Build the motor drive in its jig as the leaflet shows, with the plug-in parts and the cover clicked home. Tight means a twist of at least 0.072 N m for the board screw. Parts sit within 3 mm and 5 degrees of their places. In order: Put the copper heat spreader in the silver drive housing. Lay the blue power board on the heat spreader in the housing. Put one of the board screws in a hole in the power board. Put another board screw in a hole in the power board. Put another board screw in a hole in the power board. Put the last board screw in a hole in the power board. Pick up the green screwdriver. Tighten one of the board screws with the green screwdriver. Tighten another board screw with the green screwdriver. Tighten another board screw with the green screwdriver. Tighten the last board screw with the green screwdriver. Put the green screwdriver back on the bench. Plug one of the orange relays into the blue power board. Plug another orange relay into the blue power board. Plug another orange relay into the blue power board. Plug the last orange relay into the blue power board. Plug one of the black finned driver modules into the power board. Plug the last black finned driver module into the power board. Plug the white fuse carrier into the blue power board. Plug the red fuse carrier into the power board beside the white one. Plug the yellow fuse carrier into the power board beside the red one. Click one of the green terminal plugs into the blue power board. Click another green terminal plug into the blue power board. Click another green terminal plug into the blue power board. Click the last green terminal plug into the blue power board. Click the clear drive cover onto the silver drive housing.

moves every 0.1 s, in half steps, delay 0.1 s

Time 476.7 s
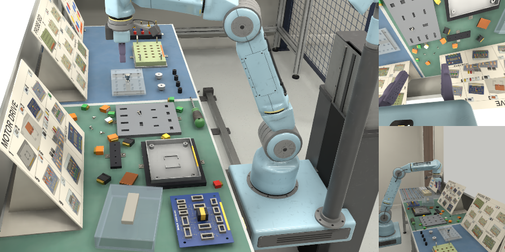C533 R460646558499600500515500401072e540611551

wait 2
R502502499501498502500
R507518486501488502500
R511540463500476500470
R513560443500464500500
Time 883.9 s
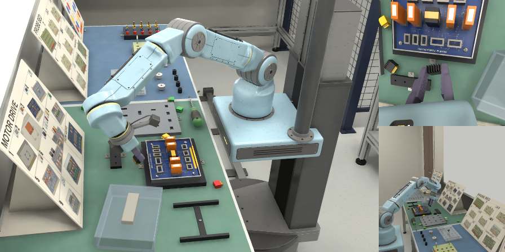C533 R476699516548585522541500409027e503631564

R545482514520532440500
R541482509516530444500
R528492506509522459500
R519506505506514474500
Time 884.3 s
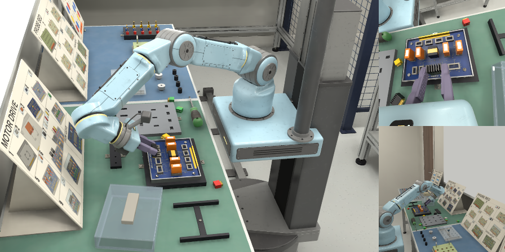C533 R485695518582555516519500402027e496639566

R510514502501506487500
R503518501500502496500
R500512500
hold
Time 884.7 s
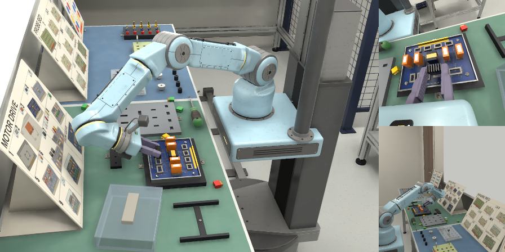C533 R487698519587547513515500401027e493642567

hold
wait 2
R498504501
R499508503
R499508503
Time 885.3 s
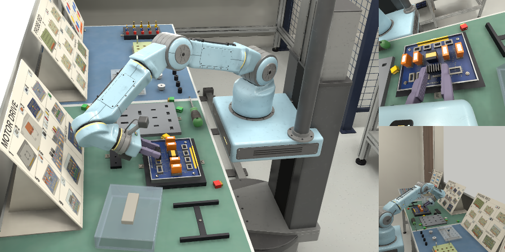C533 R486699519587548513515500401027e493642567

R500506500
R500510500
R500512500
R500514500
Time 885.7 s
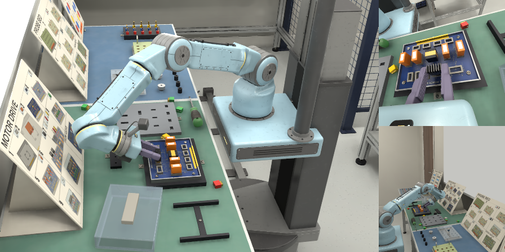C533 R486700519587548513515500401027e493643566

R500518500
R500518500
R500516500
hold
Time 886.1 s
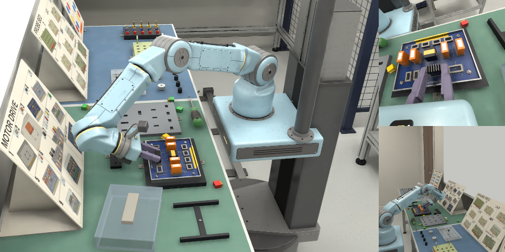C533 R486702519587547513514500401027e493645566

hold
R500508500
R500504500
R500500500
R500498500
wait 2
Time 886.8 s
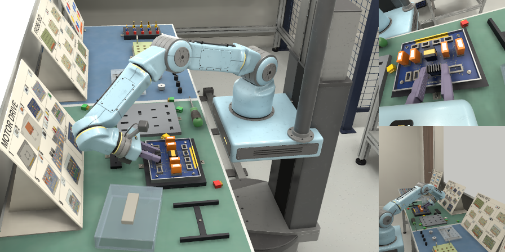C533 R486702519587548513515500401027e493644566

R500498500500500500510
R500498500500500500505
hold
hold
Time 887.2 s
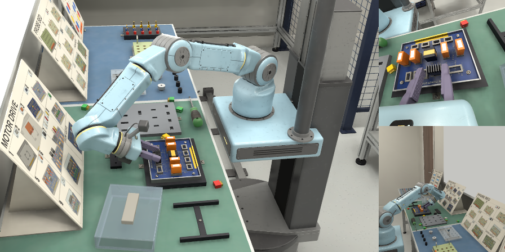C533 R486702519587548513515500401035e493644566

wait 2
R500494500
R500486500
R498476501499498503500
R497470503499494507500
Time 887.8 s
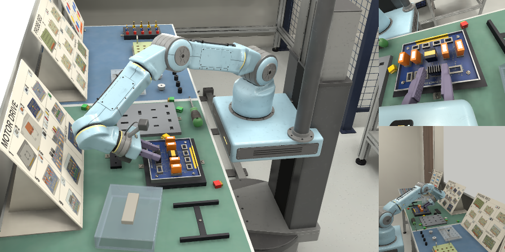C533 R486700519587548513515500401032e493643566

R490478517497484519500
R483494533493476531500
R478506546487468542500
R474510552482460551504e553416513
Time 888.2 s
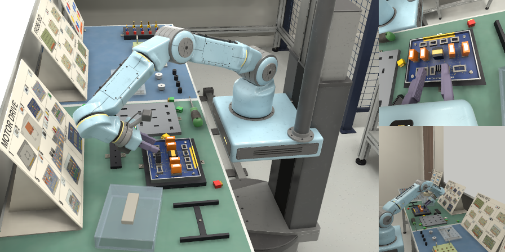C533 R484696523578560520525500403032e496636568

R471510551478460550500e559414517
R472508546476462547500
R471506545473464544500
R470504543470464543500
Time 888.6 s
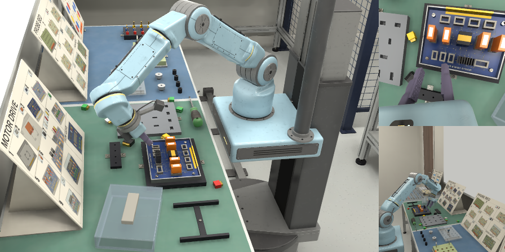C533 R478698534544586527552500415036e507618572

R471504545467464542500
R474504541463462537500
R475504539462462533500
R473502539459462532500
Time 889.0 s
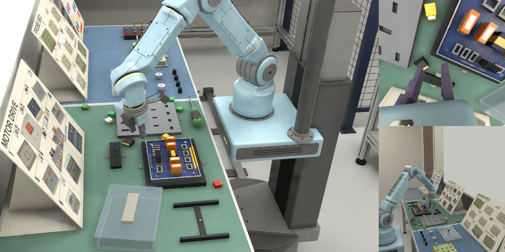C533 R472699543511599511574500433036e515603585

R475500539457462531497
R481502532462470524500e500476569
R487504521476480514500
R493510509487490505500
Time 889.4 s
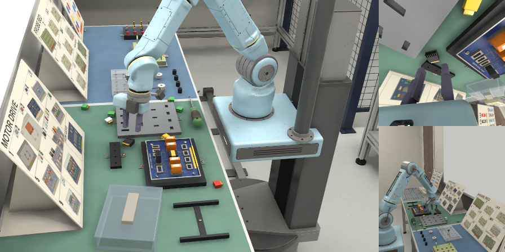C533 R467700552490598481589501455033e517595601

R495514504
R498512501498500501500
hold
hold
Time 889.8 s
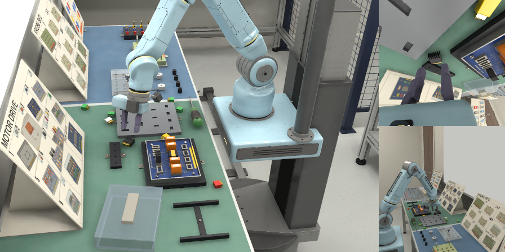C533 R466702553488596475591501459033e515596604

hold
hold
R499512498
R498524496
R498532496
